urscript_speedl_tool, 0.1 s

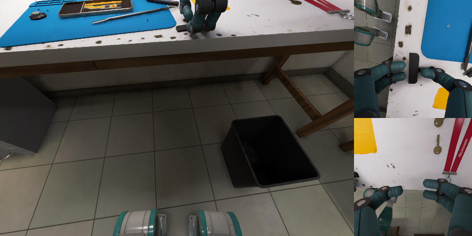R 232 29 327, 2 100 1, 97 -3 25, 35, tips 0 -27 129, 12 26 130, -12 26 130. L 29 114 279, 0 100 -2, -30 2 95, 26, tips 0 23 129, 12 -21 131, -12 -21 131. Base. Head 0 57. Camera 867, 0 84 54, 100 0 0

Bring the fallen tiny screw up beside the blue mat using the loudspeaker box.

speedl(in_tool([0.000, 0.000, 0.000, 0.00, 0.00, 0.00]), a=5) # right
rq_move(183) # right
set_thumb([0.000, 0.000, 0.000]) # right
set_index([0.000, 0.000, 0.000]) # right
set_middle([0.000, 0.000, 0.000]) # right
speedl(in_tool([0.001, 0.001, 0.012, 0.00, 0.00, 0.00]), a=5) # left
rq_move(202) # left
set_thumb([0.000, 0.000, 0.000]) # left
set_index([0.000, 0.000, 0.000]) # left
set_middle([0.000, 0.000, 0.000]) # left
set_base([0.000, 0.000, 0.00])
set_head([0.00, 0.00])
